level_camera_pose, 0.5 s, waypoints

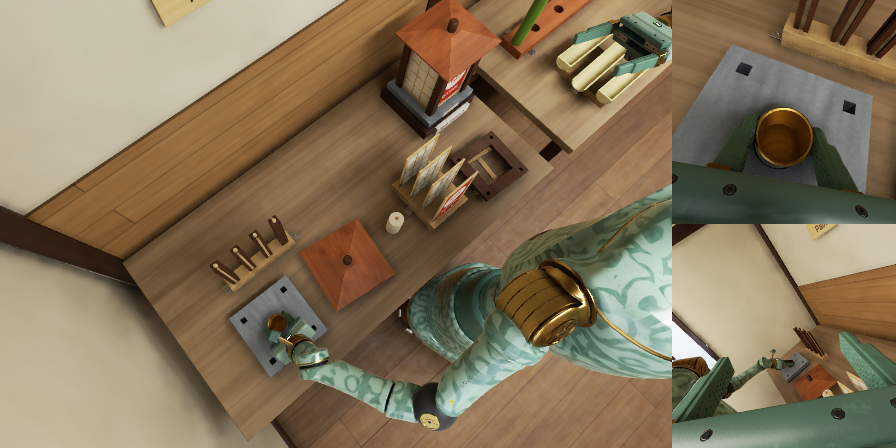R 512 647 544, -95 7 -30, -26 35 90, 110. L -156 1162 66, -52 70 48, 68 0 73, 53. Base. Camera 1215, 1 96 29, 100 -1 0
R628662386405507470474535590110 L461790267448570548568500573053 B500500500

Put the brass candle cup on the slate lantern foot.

L461791267447570548568501573043
